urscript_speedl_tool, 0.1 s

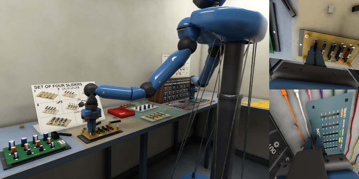R 666 378 1901, 0 100 0, 68 0 -73, 18. L -225 368 873, 0 100 0, 73 0 68, 7. Base. Camera 408, 0 15 99, 100 -2 0

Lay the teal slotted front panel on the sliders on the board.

speedl(in_tool([0.000, 0.000, 0.000, 0.00, 0.00, 0.00]), a=5) # right
rq_move(254) # right
speedl(in_tool([0.003, -0.001, 0.014, 0.00, 0.00, 0.00]), a=5) # left
rq_move(254) # left
set_base([0.000, 0.000, 0.00])
